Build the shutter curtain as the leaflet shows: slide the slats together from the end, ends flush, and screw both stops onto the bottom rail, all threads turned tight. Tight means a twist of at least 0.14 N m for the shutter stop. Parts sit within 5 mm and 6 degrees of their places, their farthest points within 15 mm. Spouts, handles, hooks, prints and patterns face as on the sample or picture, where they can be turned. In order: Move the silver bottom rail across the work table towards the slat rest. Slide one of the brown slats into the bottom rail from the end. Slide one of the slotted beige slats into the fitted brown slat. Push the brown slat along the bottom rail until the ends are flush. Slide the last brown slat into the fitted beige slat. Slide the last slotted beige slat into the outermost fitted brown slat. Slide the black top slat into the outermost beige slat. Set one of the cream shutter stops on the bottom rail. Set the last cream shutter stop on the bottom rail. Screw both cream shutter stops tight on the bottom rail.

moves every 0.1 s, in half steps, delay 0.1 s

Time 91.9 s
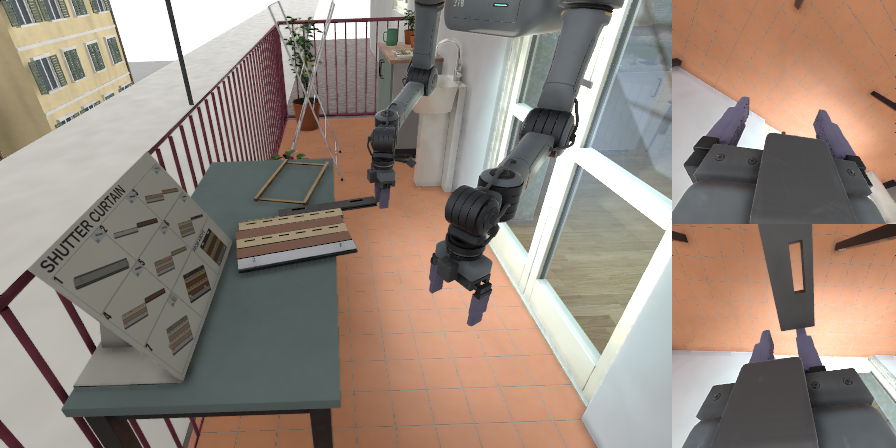C533 R527655522500600500475500597034e569577597 L552636389500600500450500587094e612574456

R434498486
R435500484
R437500485
R437500485
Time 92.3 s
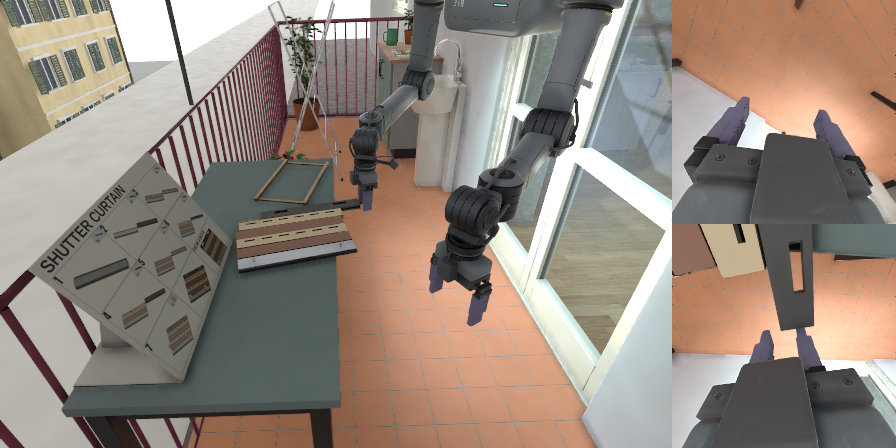C533 R513655518500600500475500597034e563578588 L552636389500600500450500587094e612574456

R439500486
R443498487
R455498491
R472500493500500500500
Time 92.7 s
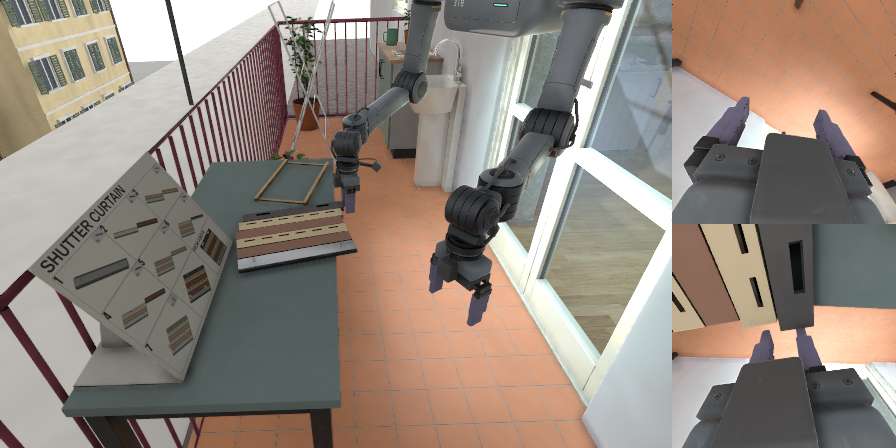C533 R500655515500600500475500597034e555577581 L552636389500600500450500587094e612574456

R488500498
R496500500
hold
hold
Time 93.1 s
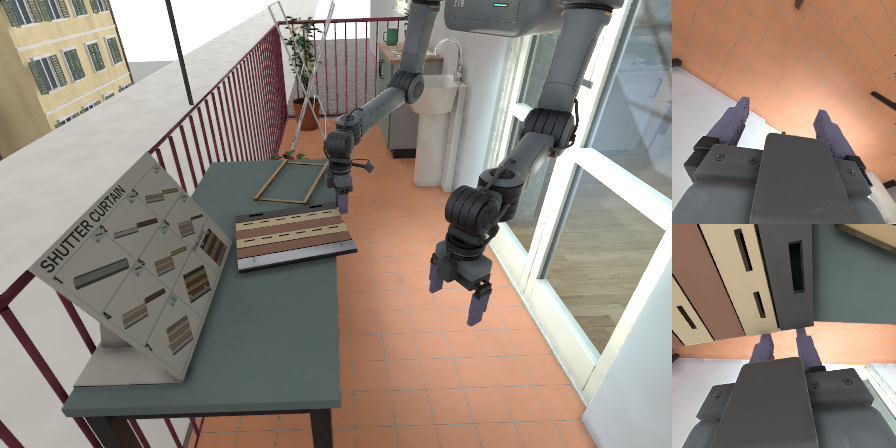C533 R498655515500600500475500597034e554577580 L552636389500600500450500587094e612574456

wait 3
R504488500
R509474500
R509454500
R504432500
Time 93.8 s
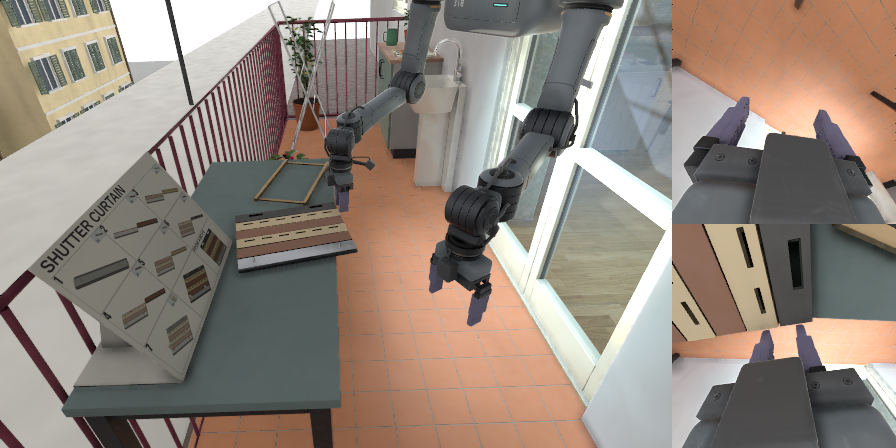C533 R499651515500600500475500597034e557577580 L552636389500600500450500587094e612574456

R500416500
R500410500
R500416500
R500426500
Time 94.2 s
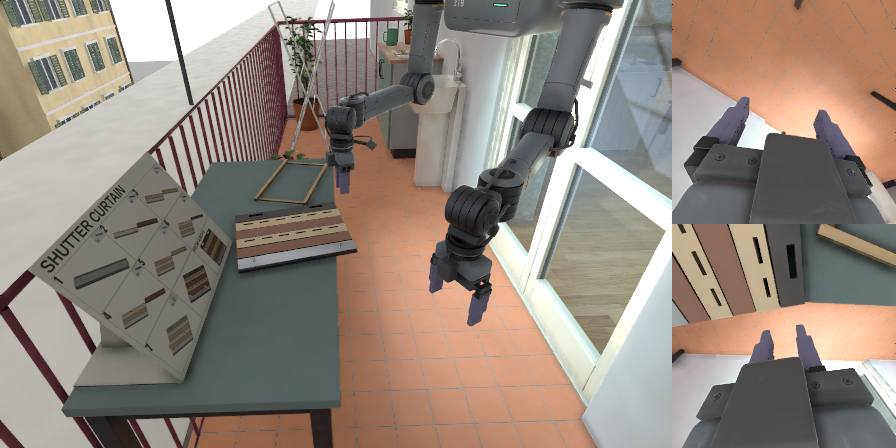C533 R499632515500600500475500597034e564577576 L552636389500600500450500587094e612574456

R500444500
R500464500
R500484500
hold
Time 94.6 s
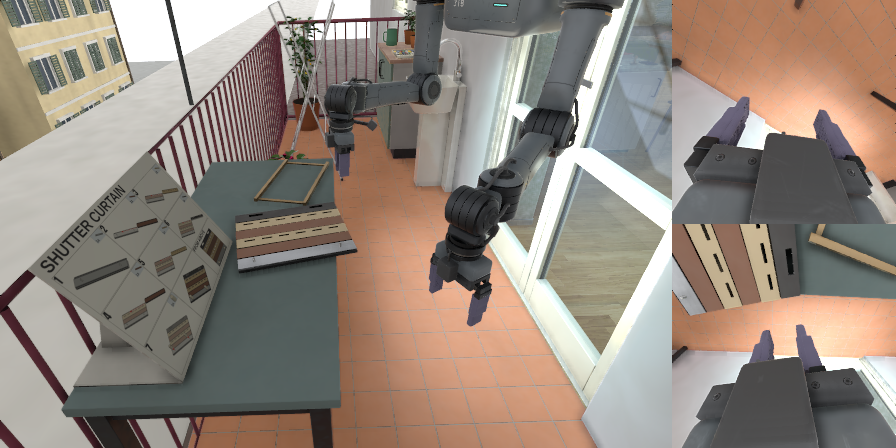C533 R499621515500600500475500597034e566577572 L552636389500600500450500587094e612574456

hold
B502498504
B507494516
R498498499 B514489532
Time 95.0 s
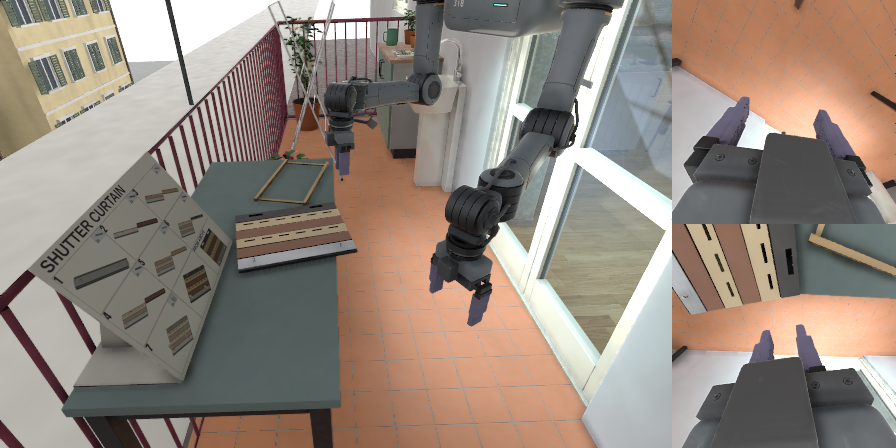C533 R499621514500600500474500597034e564577572 L553636388500600500449500586094e612574457

R497498498 B521484547
B526480558
B529478565
B530477566
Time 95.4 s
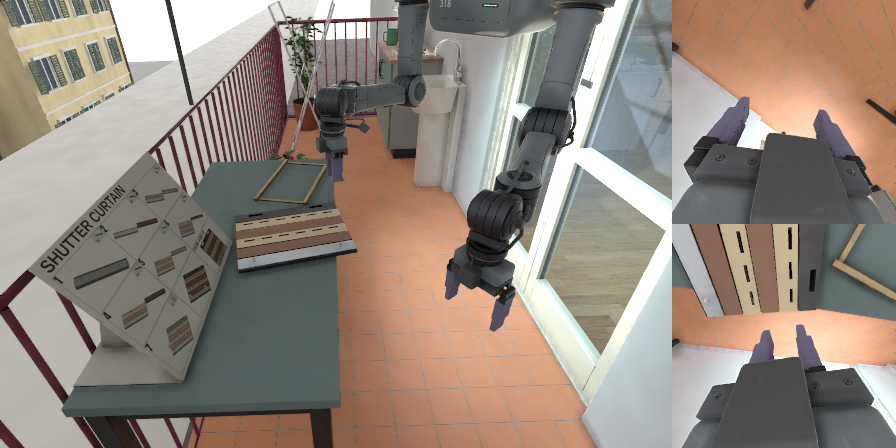C533 R491621499500600500460500591034e545577565 L564636383500600500437500577094e611574460

B529478563
B525481556
B520486544
B513491529
